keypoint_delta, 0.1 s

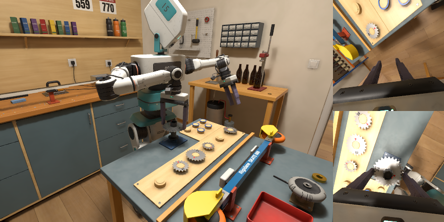R 36 385 810, 0 100 0, -87 0 49, 109. L 432 349 1047, 33 89 -30, -27 39 88, 52. Base. Camera 481, 0 36 93, 100 0 0

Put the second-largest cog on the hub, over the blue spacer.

R501497499503500498496500503 L500500500 B500500500
